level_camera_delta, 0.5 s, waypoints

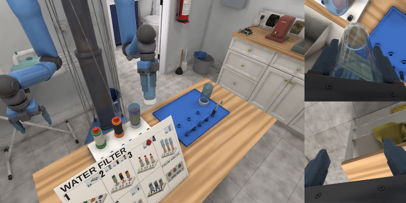R -504 579 436, 0 100 0, 88 0 47, 94. L -6 467 578, 6 95 -32, 56 23 80, 57. Base. Camera 727, 1 70 72, 100 -2 0

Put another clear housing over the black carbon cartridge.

R500500500 L370484431496439529495 B500500500
